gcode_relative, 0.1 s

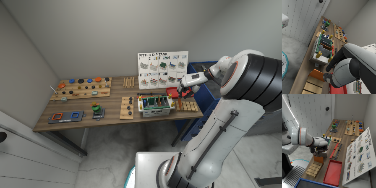R 511 -133 132, 0 6 -100, 18 98 6, 0, tips 22 52 176, 23 81 178, 8 62 105, -14 57 94, -30 55 85. Base. Camera 20 156 710, 66 0 -75, 1 -100 0

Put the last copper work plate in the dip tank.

G91 G1 X0.0 Y2.8 Z-6.0 A-0.4 B0.1 C0.0 S0.0
